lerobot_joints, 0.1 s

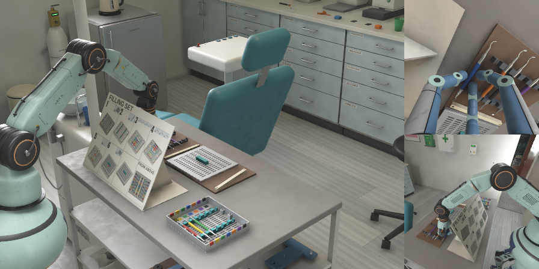R joints -16 49 79 -2 47 16, 568 161 24, 0 0 -100, 100 2 0, 17, tips 0 -18 147, 16 9 147, -10 9 145. Torso joints 305. Base. Camera -466 -1467 1015, 56 70 -44, 77 -63 -3
{"j1.pos": -15.6, "j2.pos": 48.5, "j3.pos": 78.9, "j4.pos": -2.4, "j5.pos": 47.1, "j6.pos": 16.1, "grip.pos": 12, "thumb_x.pos": 0.0, "thumb_y.pos": -17.9, "thumb_z.pos": 146.6, "index_x.pos": 15.6, "index_y.pos": 9.0, "index_z.pos": 146.7, "middle_x.pos": -10.3, "middle_y.pos": 8.5, "middle_z.pos": 145.0, "t1.pos": 305.0, "forward.pos": 0.0, "left.pos": 0.0, "turn_left.pos": 0.0}

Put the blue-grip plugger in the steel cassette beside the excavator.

{"j1.pos": -15.4, "j2.pos": 48.8, "j3.pos": 78.8, "j4.pos": -2.2, "j5.pos": 47.0, "j6.pos": 15.8, "grip.pos": 13, "thumb_x.pos": 0.0, "thumb_y.pos": -15.3, "thumb_z.pos": 146.5, "index_x.pos": 13.2, "index_y.pos": 7.5, "index_z.pos": 146.7, "middle_x.pos": -15.3, "middle_y.pos": 8.0, "middle_z.pos": 147.5, "t1.pos": 304.8, "forward.pos": 0.0, "left.pos": 0.2, "turn_left.pos": 0.0}
